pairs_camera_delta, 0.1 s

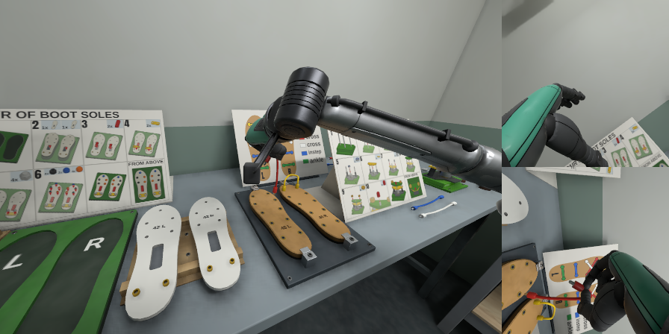R 51 -30 421, 38 40 83, -73 -42 54, 0, tips 16 38 106, 19 52 108, 7 45 63, -10 43 55, -22 42 51. L -272 -209 130, -13 30 95, 6 95 -29, 96, tips 15 12 123, 21 -106 124, 4 -106 125, -13 -107 122, -28 -104 102. Base. Head -8 6. Camera 326, 4 -92 -40

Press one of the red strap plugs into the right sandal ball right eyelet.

R: position x=+23 y=+34 z=+21 rotation rx=+2.6 ry=-0.6 rz=-4.6 thumb thumb_x=+3 thumb_y=+15 thumb_z=-9 index index_x=+3 index_y=-14 index_z=-10 middle middle_x=+0 middle_y=+0 middle_z=+0 ring ring_x=+0 ring_y=+0 ring_z=+0 little little_x=+0 little_y=+0 little_z=+0 | L: position x=+0 y=+0 z=+0 rotation rx=+0.0 ry=+0.1 rz=+0.0 | base forward=+0 left=+0 turn_left=+0.0 | head pan=+0.1 tilt=+0.0
